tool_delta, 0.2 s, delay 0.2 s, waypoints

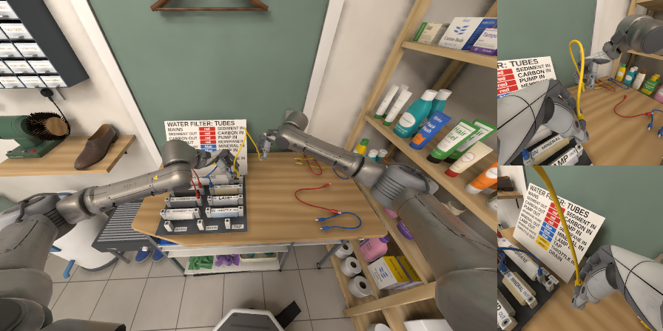R 54 493 584, -28 94 -17, -33 7 94, 1, tips 18 38 122, 20 62 123, 7 49 68, -11 47 60. L -47 460 445, 60 79 -14, -26 3 -97, 0, tips 18 -39 122, 19 -63 123, 7 -48 68, -11 -47 60. Base. Head 3 43. Camera 1535, 0 69 73, 100 0 0

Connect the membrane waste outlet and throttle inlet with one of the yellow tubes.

R538518525498510495499t503528486i504475484m500500500r500500500 L463549470496489501499t503473487i505524484m500500500r500500500 B500500500 E498500
